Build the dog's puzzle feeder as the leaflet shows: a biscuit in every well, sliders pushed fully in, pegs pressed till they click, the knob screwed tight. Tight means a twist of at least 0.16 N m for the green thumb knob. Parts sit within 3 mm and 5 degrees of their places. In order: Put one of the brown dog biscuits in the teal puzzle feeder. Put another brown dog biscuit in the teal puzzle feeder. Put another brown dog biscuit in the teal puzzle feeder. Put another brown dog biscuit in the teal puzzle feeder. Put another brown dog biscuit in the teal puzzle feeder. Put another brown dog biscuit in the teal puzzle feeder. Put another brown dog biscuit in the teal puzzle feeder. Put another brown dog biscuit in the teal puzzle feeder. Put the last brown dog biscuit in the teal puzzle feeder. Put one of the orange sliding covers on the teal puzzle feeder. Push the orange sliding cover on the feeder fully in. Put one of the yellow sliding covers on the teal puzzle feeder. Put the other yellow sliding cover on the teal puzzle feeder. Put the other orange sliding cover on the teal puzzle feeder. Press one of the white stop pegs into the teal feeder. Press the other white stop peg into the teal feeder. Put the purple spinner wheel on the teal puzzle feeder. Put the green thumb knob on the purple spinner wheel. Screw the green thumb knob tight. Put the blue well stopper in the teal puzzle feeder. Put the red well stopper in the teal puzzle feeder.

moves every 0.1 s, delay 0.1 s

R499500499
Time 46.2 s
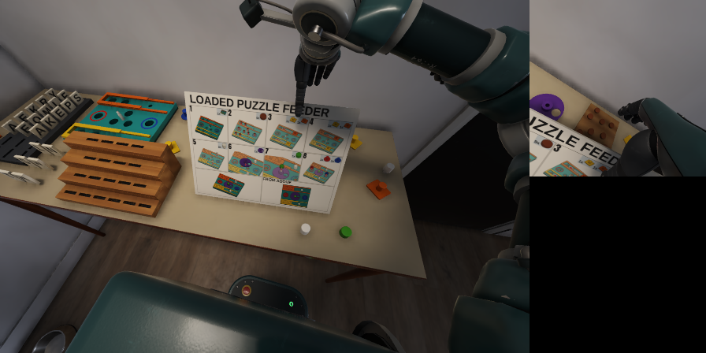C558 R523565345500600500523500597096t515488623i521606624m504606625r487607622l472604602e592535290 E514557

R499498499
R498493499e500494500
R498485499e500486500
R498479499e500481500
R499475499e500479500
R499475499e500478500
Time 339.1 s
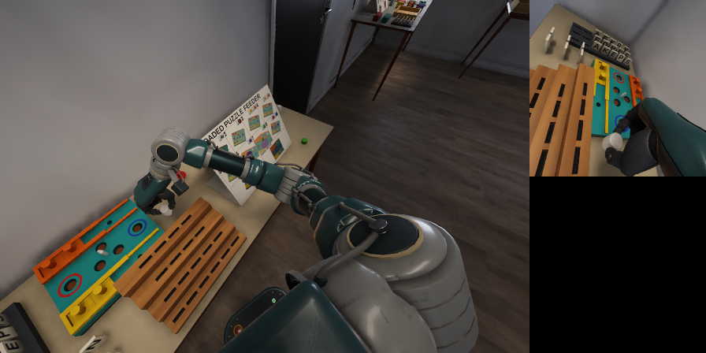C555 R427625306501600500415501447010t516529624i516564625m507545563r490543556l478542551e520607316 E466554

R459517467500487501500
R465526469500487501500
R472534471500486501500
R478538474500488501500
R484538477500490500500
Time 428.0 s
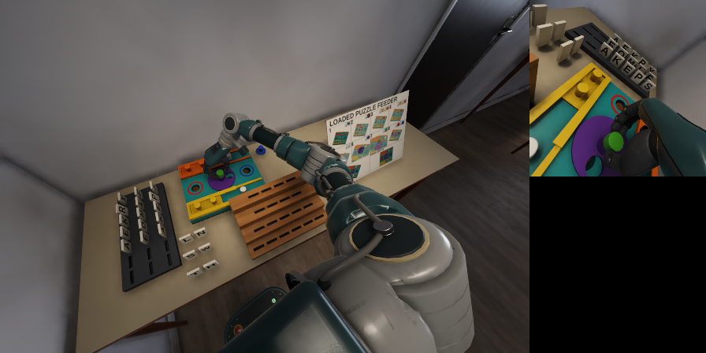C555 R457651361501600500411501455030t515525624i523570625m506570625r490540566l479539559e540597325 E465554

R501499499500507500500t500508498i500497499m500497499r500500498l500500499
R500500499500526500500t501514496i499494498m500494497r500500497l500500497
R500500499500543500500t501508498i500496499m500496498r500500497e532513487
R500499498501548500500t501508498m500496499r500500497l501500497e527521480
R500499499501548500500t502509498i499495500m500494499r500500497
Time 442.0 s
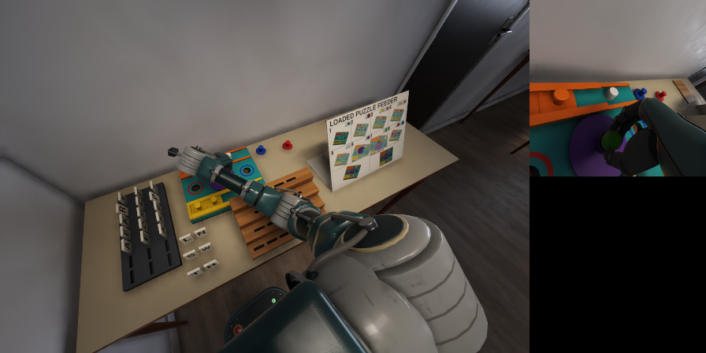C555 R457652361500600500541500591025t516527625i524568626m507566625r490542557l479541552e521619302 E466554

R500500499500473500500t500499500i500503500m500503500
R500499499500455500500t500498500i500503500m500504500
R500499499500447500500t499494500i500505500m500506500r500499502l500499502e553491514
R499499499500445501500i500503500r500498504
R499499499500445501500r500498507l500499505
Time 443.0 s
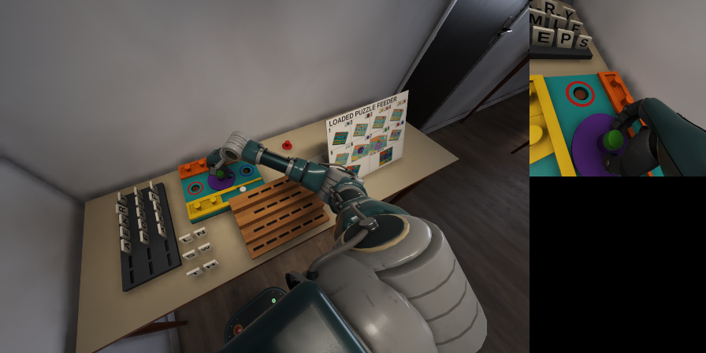C555 R457652361502600500410501543039t515520625i524574626m507574625r490540565l479539559e553605316 E466554

R500498499500453501500t500503500i500498500m500499500
R499498499499451501500t500508498i500496499m500496499r500500499l500500499
R498498498499455501500t500505500i500495500m500496500r500500501l501500500
R498498498499471501500t499504500i500495500m500495500
R499499497500488500500t499502500i500496500m500496500r500500501l500500501
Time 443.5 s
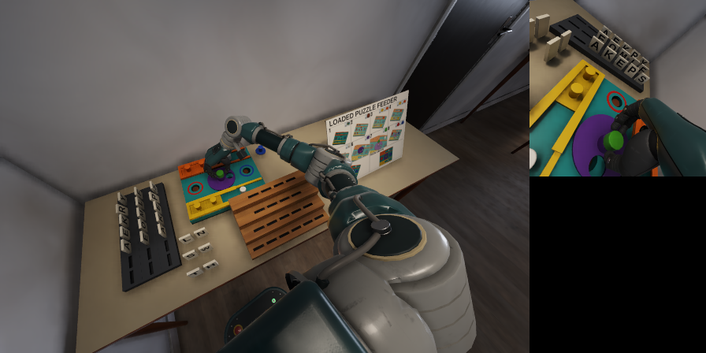C555 R457652361500600500408501460030t516525624i523570625m507570625r490540565l479539559e542597324 E465554

R501499498500498500500t500503499r500500499
R501499499500508500500t501511497i500495498m499495498r500500497l500500498
R500500499500528500500t502518495i499491498m499491497
R500499498500544500500t502519494i499491497m499490496r500500497l501501497e532514486
R500498499501549500500t502519495i499491498r500500497l501501497e527521479
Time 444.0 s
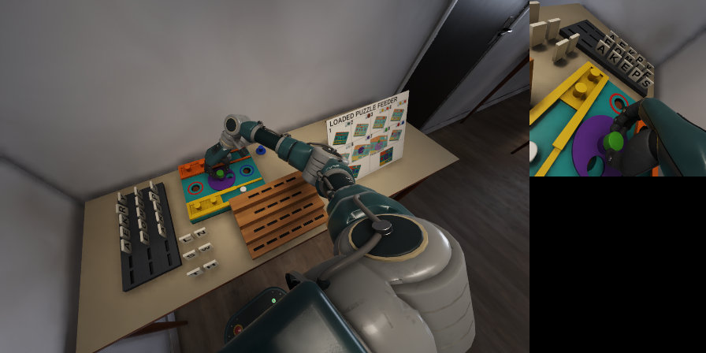C555 R457652361501600500406501467023t515528623i524566625m506567625r490540564l479539558e544598324 E466554

R500499499501548500500i499490497m500489496r500500497
R500499499501547501500t503516495i498490497r500500497l500500498
R500499499500547501500t502514496i498492498m500491497r500500497l500500498
R500499499500549500500t502511497i498493498m500493497l500500498e487525479
R500499499501553500500t501509498i499494499m500493498r500501498l500501498
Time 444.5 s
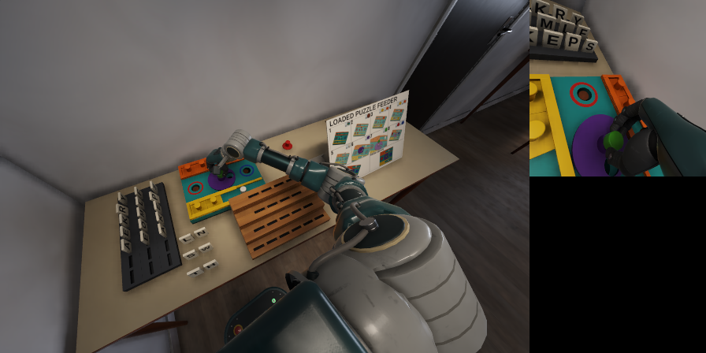C555 R457652360500600500415500553022t515530624i524566625m506567625r490540560l479540554e553608314 E466554

R501499499501555500500t501508498r500501498l500501498
R501499499501555499500t500508498
R501500499501555499500t499505499i499495499m500495498r500501499l500501499
R501500499501556499500l500501499e445505489
R502500498500546499500t499503499i499498499m500498499
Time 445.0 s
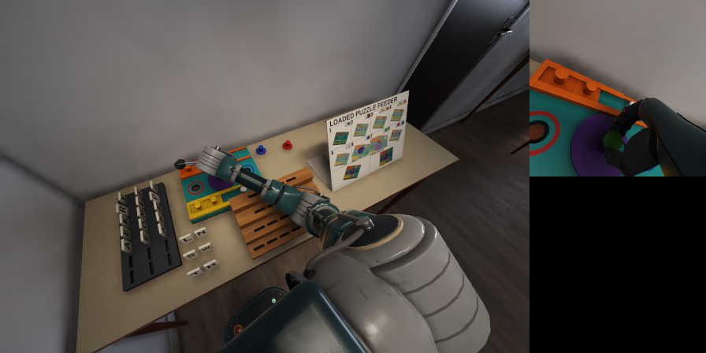C555 R457652361499600500499500600023t516528624i524567626m507567625r490541557l478541552e533620303 E465554

R502499498500525499500t500501500i500501500m500500501r500499500l500499500
Rt500500499m500501500
R501500499500498499500t500499500i500502500m500502500
R500500499500485499500t500499500i500502500m500503500
R499500500500465499500t500499500i500503500m500504500
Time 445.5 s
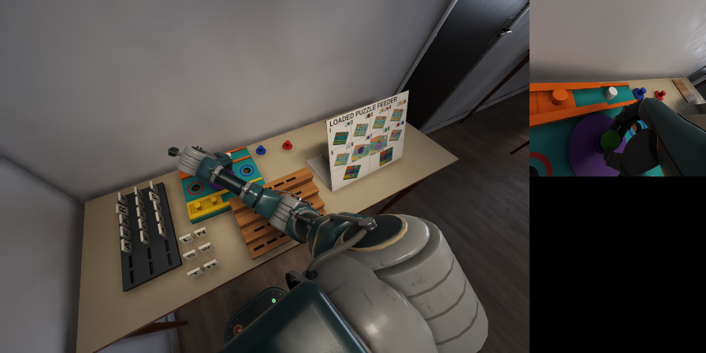C555 R457652361500600500541500591027t517526624i524569626m507568625r490540557l478541551e521620301 E466554

R500499500500451500500t499495500i500505500m500505500r500500503l501499503e550496512
R500499499500446501500t499495500r500499504
R499499498500445501500t499496500r500501505l501498504
R498498498500444501500t499498500r500500505l500499505
R499498499500446501500
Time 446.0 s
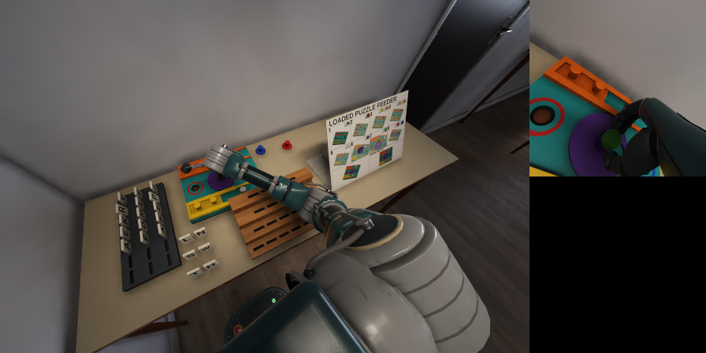C555 R457652361501600500459500591038t516521624i524574626m507574625r490540561l479539555e543617307 E465554

R499498500500449501500i499499500
R499498500500452501500r500500502l501500502
R499497499499453501500t500499500e501474523
R499497499499454501500t500501500i500498500m500499500
R500497500499453501500t500503500m500498500
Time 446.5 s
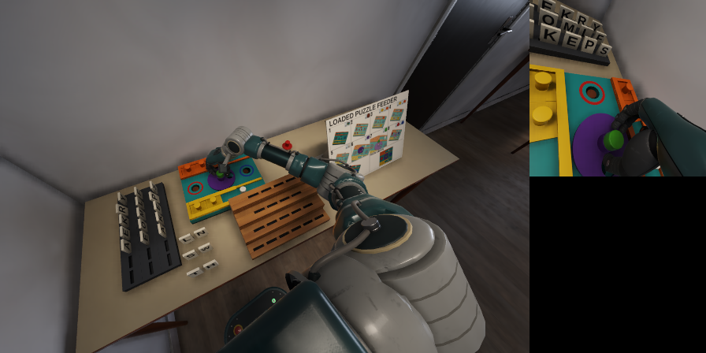C555 R457652360502600500402502520038t515520624i523573626m507574625r491540565l479539559e552603318 E465554

R499499498499450501500t499500500m500499500
R498498498500460501500t500504500i500494500m500495500
R498498498500479501500t500504500m500495500
Rm500495500
R501499499500501500500t500504500m500497500
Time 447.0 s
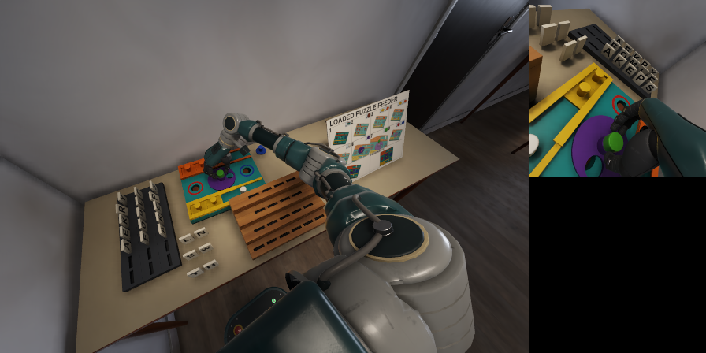C555 R457652360500600501413500451029t515524624i523568626m507569625r491540566l479539560e540597324 E466554

R501499499500516499500t500505499i500496499m500497499l500500499
R500500499500536499500t501512497i499492498m499493497r500500498l500500498
R500499499500547500500t502518495i499489497m499490496r500500497l500500497e532513485
R501498500501548501500t502515496i499491498m499491497l501500497
R501499500501547501500t502515496i499490497m500490497r500500497
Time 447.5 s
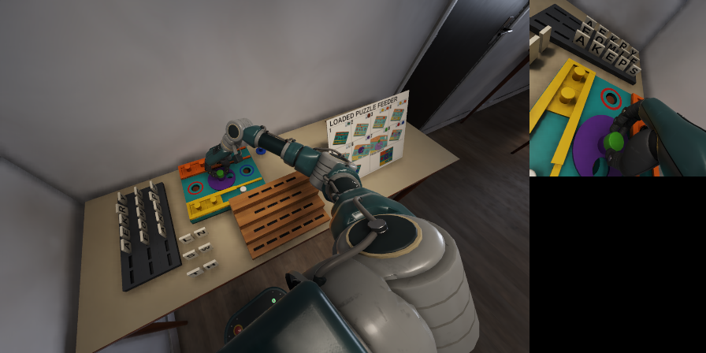C555 R457652360501600500400501492023t515529624i524565625m506567625r491540564l479539558e549601321 E466554

R501499500501547501500t502513496m500491497r500500497l501501497
R500499499501547500500t501509498i498492498m500493498
R501499499501549500500t501506498i498493498m500494498r499500497l500500498e484525480
R501499499501553500500t501505499i498494499l500500498
R501499499501555500500t501504499i499494499m500495498r500501497
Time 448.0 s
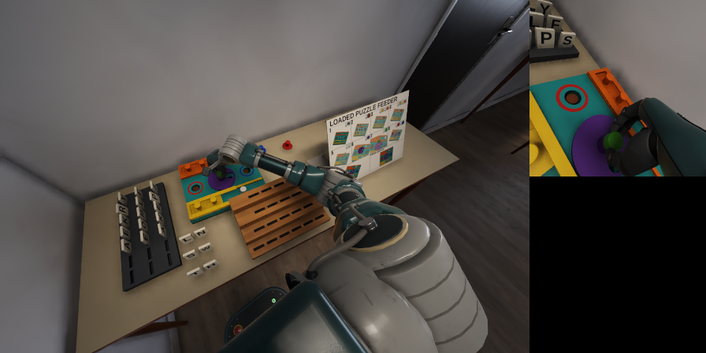C555 R457652360500600500424501565023t515529624i524566626m507567626r491540560l480540554e551610312 E466554

R502499499500556499500r500501498l500501499
R502500499500556499500t499504499l500501499
R501500498501555498500i499494498m499496499r499502499e444505489
R501499497501539498500l500501500
R501499498500517499500t500505499m500498500r500502500
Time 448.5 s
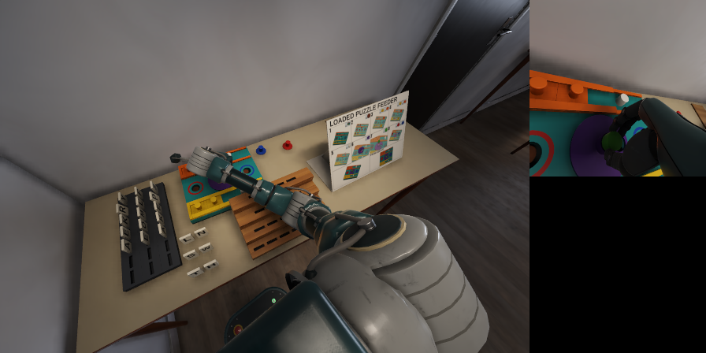C555 R457652361499600500525500597024t515527624i525566626m507566625r490541557l479541552e527619303 E466554

R502499498500504499500t502506499m500497499
Rt503507499i498494499
R500499499500500500500r500500499l500500499
Ri498493498
hold
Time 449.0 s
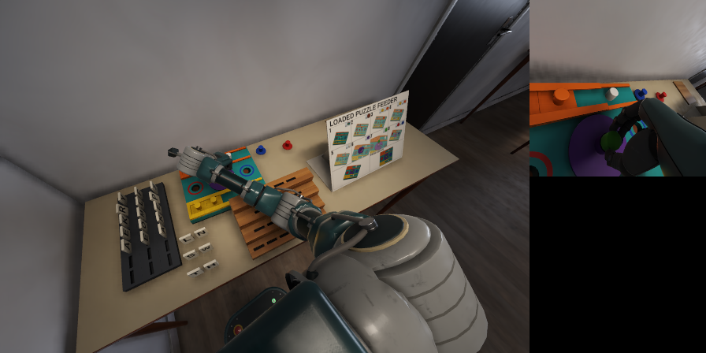C555 R457652361500600500540500592024t515527624i524566626m506565625r490543557l478541552e522619302 E465554

hold
hold
R500499498500501499500t501504499i499497499m500499500
R500499498500502499500t501500500i500500501m501500500
R500500498500499500500t500499500i500501500m500501500
R500500498500493500500t500498500i500501500m500502500
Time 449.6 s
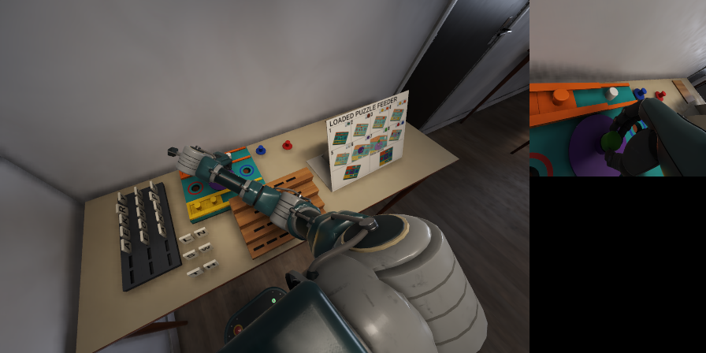C555 R457652361500600500541500591025t515526624i524567626m507566625r490542556l478541551e521619302 E466554

R500500499500474500500t500497500i500502499m499502500
R500500499500455500500t500497500i500502500m500503500
R501499499500447500500t500495500i500506500m500506500r500500503l500500502e554491514
R500498499500445500500r500499504l500499503
R500499499500445501500m500504500r500497505l501498506
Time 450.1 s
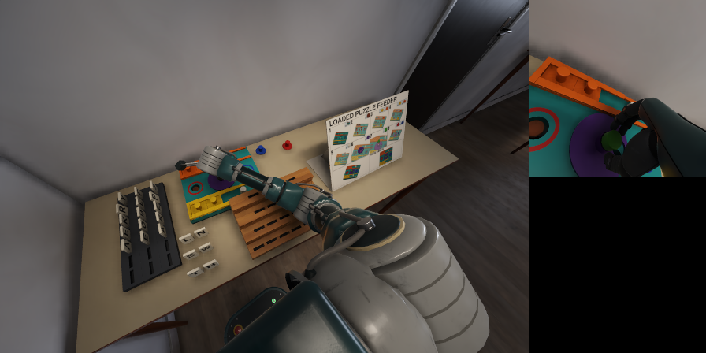C555 R457652361501600500476500597035t515521624i524572626m506571625r490542558l478541552e537618306 E466554

R499499498500445501500r500499505
R499498499500449501500r500499505l500500503
R500498500500452501500r500501503l500500502
R500498500499454501500i499500499r500500502l500500502e505473522
R500498500499456501500
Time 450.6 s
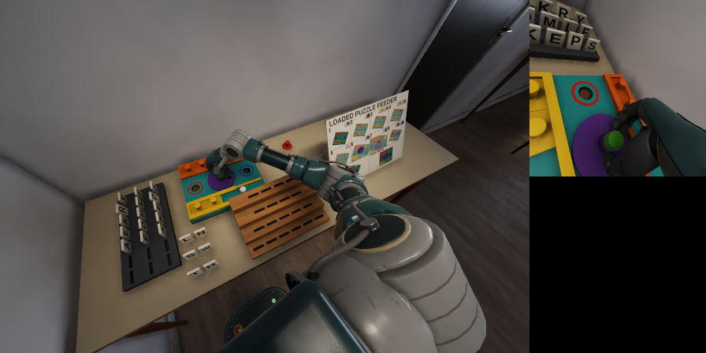C555 R457652360501600501406501535039t515520624i524574626m506574625r490540565l478539558e553605316 E466554

R499498500500456501500r500500501
R499499499500453501500
R499498498499453500500
R499498498499469500500
R499499498500488500500
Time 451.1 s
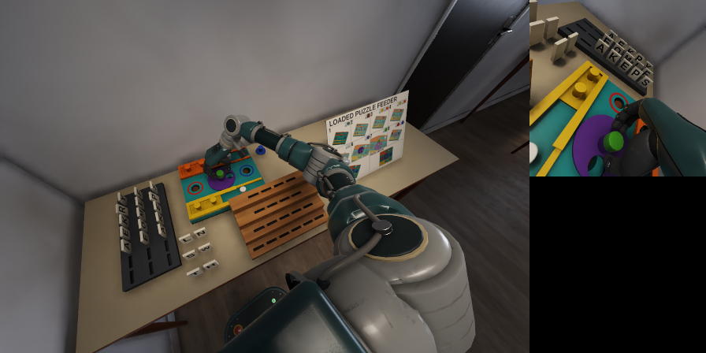C555 R457652361501600500408501461039t515520624i523574625m506574625r490540566l478539559e542597324 E465554

hold
R501498499500500500500
R500499499
Rt500502500i500499500m500498500
R499500499t501503500i500500501m500499500
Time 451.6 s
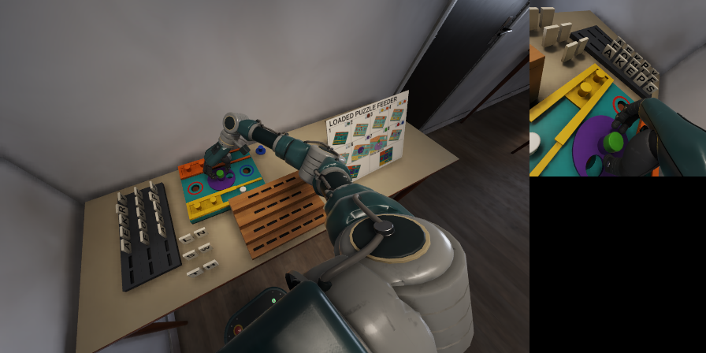C555 R457652361500600500413500451039t515520624i523574625m506574625r490541566l478539559e539596325 E465554

R499500500t501510499i500497500m500496499r500500498l501500499
Rt500503500i500497500m500496500r499500500l501500500
Rt500503500i500495500m500496500r500500501
Rt500497500i500496500m500496500
Rt500498500i500496500m500496500
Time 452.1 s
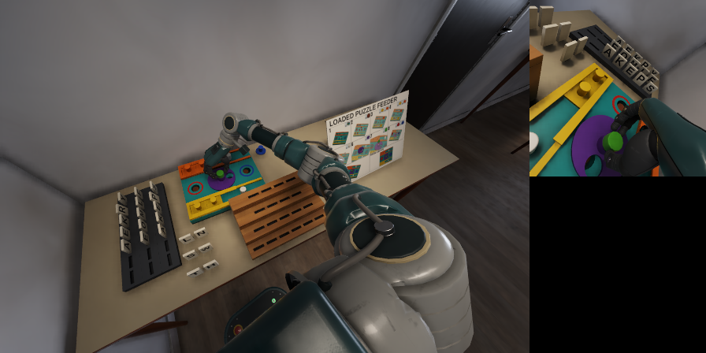C555 R457652361500600500413500451029t515525624i523570625m506568625r490540566l479539559e539596325 E466554

Ri500495500m500496500
Rm500501500
Ri501500500m500499500
Rt501509499i500497499m500496499r500500499l500500499
Rt501518496i499492498m500491497r500500497l500500497
Rt502524492i498488496m499488495
Rt502522493m499488495r500500497
